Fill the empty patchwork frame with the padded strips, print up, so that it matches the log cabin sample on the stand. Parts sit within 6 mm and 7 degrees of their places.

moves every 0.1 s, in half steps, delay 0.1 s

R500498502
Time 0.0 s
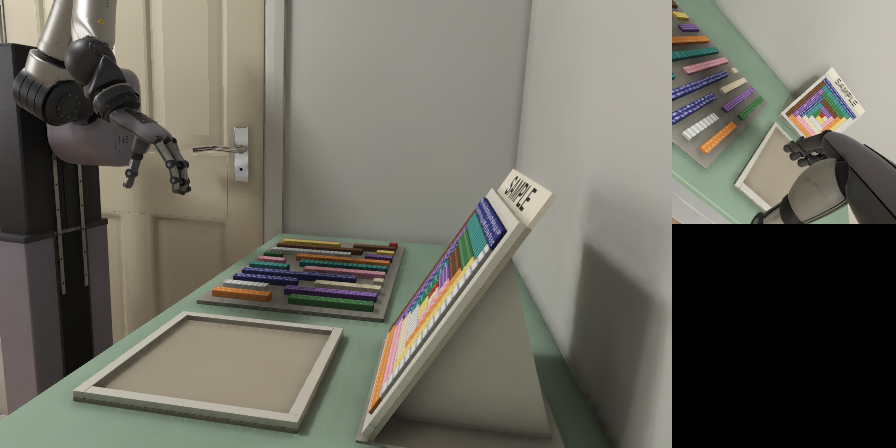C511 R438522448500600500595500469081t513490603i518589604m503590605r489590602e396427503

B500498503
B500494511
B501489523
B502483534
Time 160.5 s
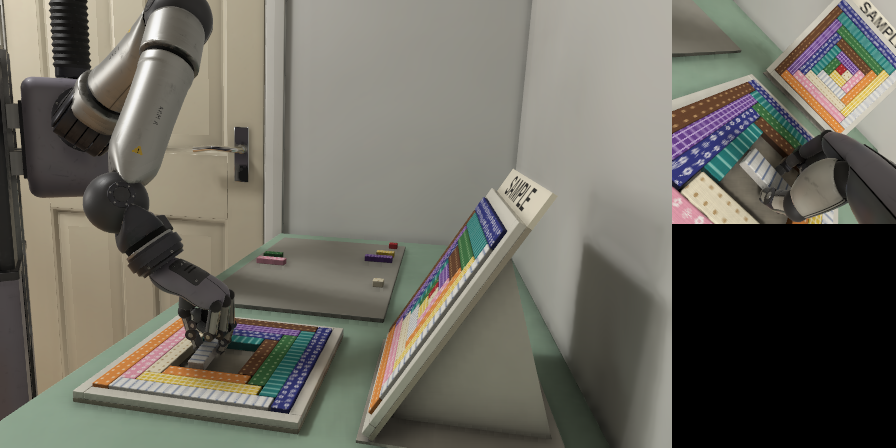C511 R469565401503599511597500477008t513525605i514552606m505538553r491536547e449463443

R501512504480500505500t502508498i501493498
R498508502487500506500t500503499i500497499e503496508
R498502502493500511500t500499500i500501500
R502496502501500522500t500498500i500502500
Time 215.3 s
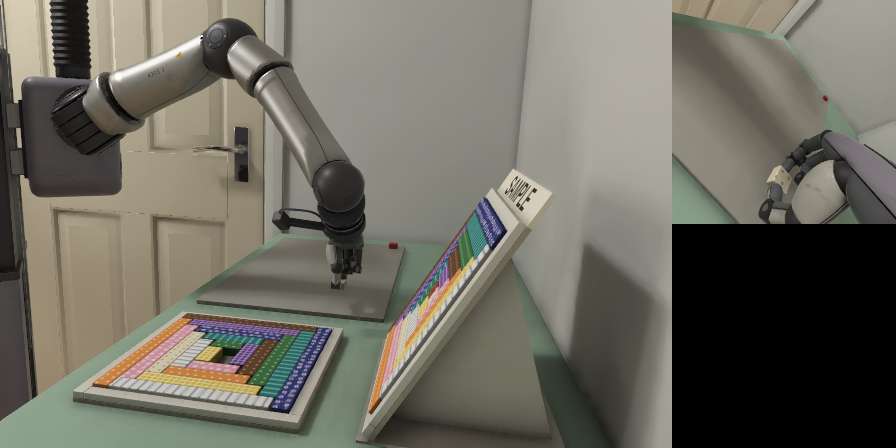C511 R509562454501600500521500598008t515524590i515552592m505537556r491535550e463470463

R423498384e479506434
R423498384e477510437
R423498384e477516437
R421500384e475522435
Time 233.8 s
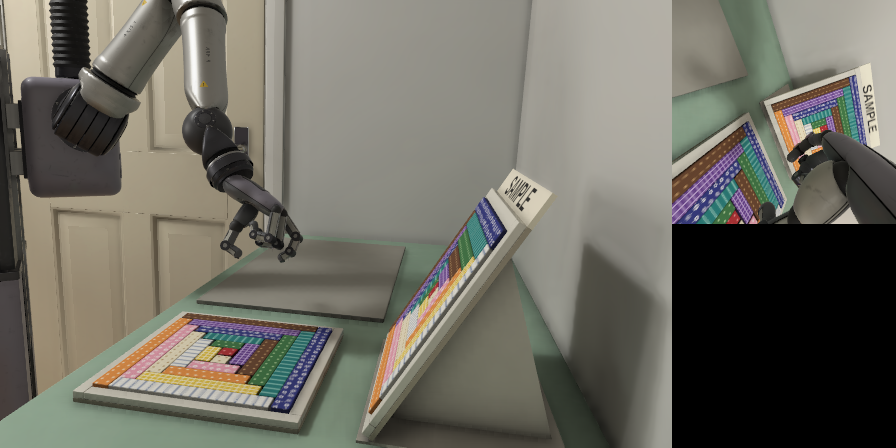C511 R481543424493593465598500479033t513508592i513571593m505536562r492534555e443443481

R526498581518500497500
R518498558514500498500
R511498535
hold
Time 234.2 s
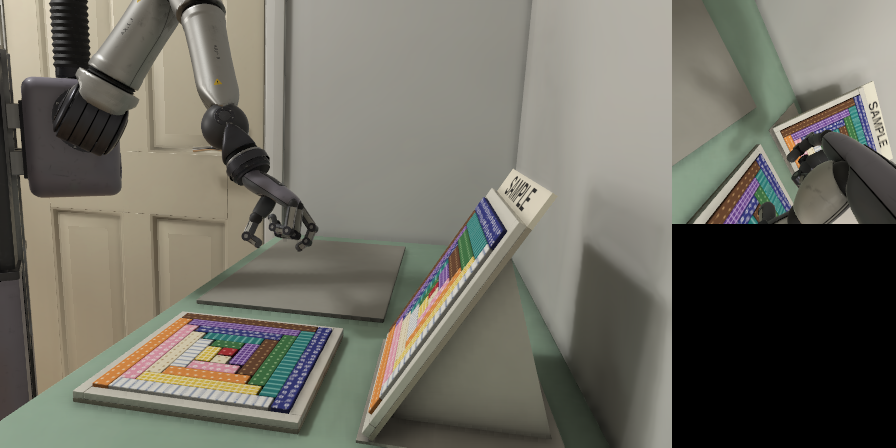C511 R486543436494596474598500479033t513508592i513571593m505536563r492534555e438440484

hold
hold
hold
hold
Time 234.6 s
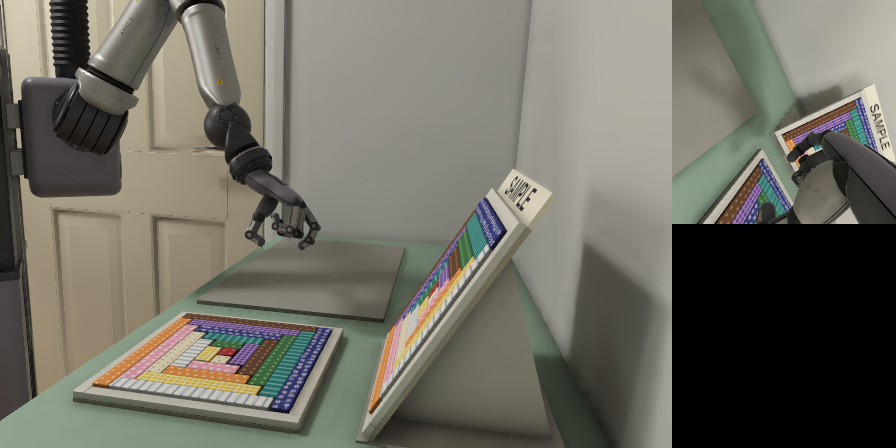C511 R486543438494597475598500479033t513508592i513571593m505536563r492534555e437439484

hold
hold
hold
hold
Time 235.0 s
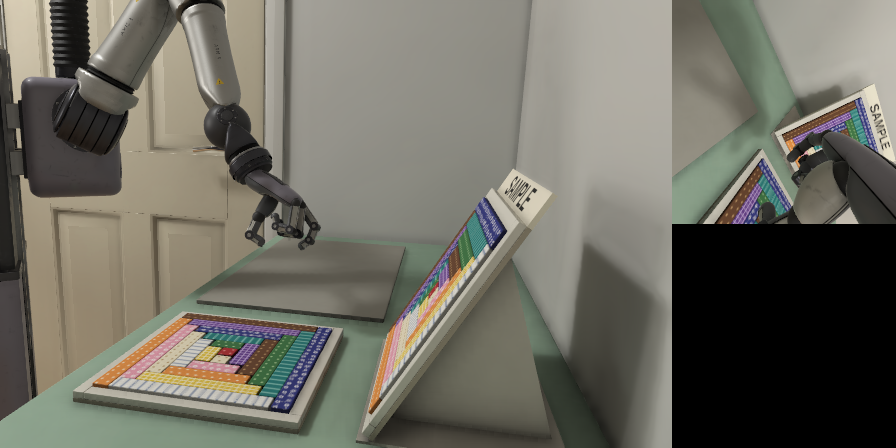C511 R486543438494597475598500479033t513508592i513571593m505536563r492534555e437439484

hold
hold
hold
hold
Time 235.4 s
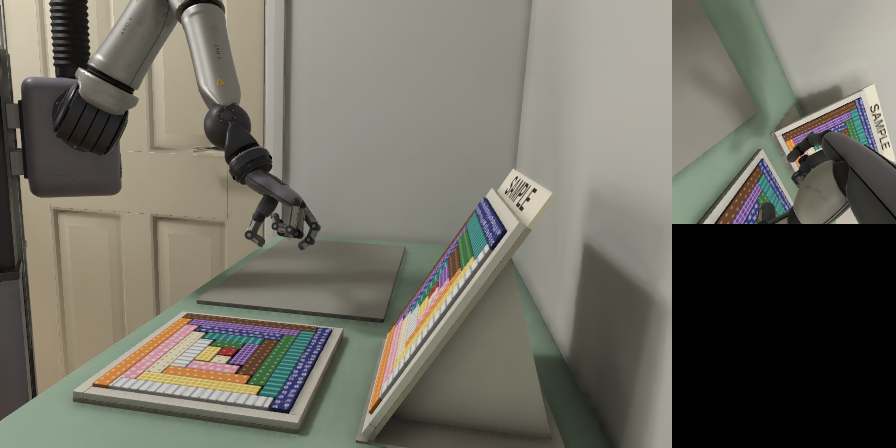C511 R486543438494597475598500479033t513508592i513571593m505536563r492534555e437439484

done
